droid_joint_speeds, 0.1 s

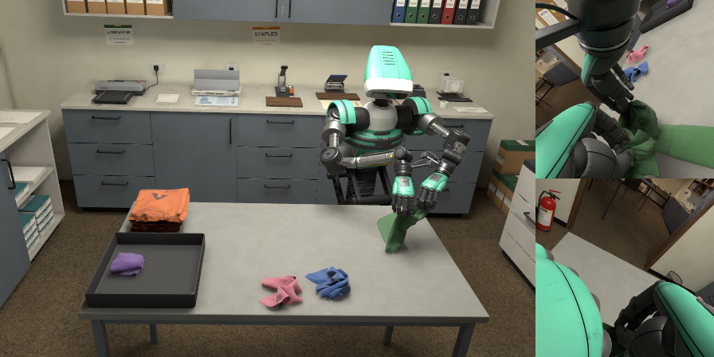R joints 75 26 -48 79 26 -89 58, 688 -178 158, 11 4 -99, 90 -42 9, 0, tips 16 48 121, 21 57 126, 4 54 124, -13 51 121, -28 52 109. L joints 92 10 -72 57 90 -55 -20, 654 -89 163, 9 -16 -98, -48 86 -18, 0, tips 17 -45 122, 19 -60 126, 5 -56 125, -13 -51 122, -28 -53 109. Torso joints 217. Base. Camera 1999 -1075 1012, -87 23 -44, 24 97 3

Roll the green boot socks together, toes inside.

[0.19, -0.20, -0.05, -0.38, -0.14, 0.03, 0.05, 1.00, 0.000, 0.000, 0.000, 0.000, 0.000, 0.000, 0.000, 0.000, 0.000, 0.000, 0.000, 0.000, 0.000, 0.000, 0.000, 0.02, -0.15, 0.14, -0.36, 0.09, 0.04, -0.26, 1.00, 0.000, 0.000, 0.000, 0.000, 0.000, 0.000, 0.000, 0.000, 0.000, 0.000, 0.000, 0.000, 0.000, 0.000, 0.000, 0.000, 0.000, 0.000, 0.00]
